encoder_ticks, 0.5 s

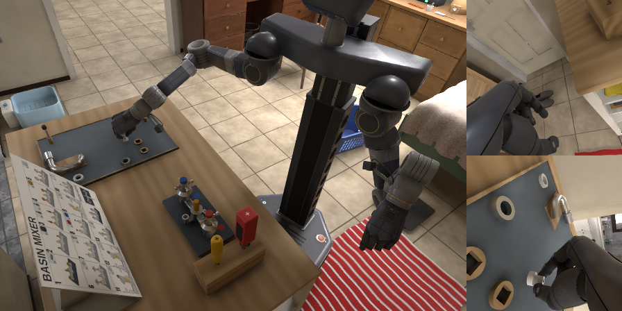R joints 88 80 -99 92 36 -58 26, 456 -573 881, -12 -49 -87, 97 -25 0, 0, tips 15 37 124, 16 57 125, 7 44 65, -10 42 59, -22 41 53. L joints 80 32 -38 130 47 -113 -5, 345 349 956, 0 0 -100, -100 0 0, 18, tips 15 -24 125, 15 -69 125, 6 -44 74, -10 -40 66, -22 -39 59. Torso joints 539. Base. Camera 937 320 1693, -58 -43 -70, -62 78 4
3044,2953,924,3093,2455,1383,2342,0,15,37,124,16,57,125,7,44,65,-10,42,59,-22,41,53,2961,2409,1612,3532,2582,763,1988,18,15,-24,125,15,-69,125,6,-44,74,-10,-40,66,-22,-39,59,539,0,0,2048

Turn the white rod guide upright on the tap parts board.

3098,2941,998,2987,2800,1479,2134,0,16,42,123,16,52,124,7,44,66,-11,42,59,-21,40,53,2961,2408,1611,3532,2581,764,1988,17,15,-24,125,15,-69,125,6,-43,74,-10,-40,66,-21,-39,60,539,0,0,2048
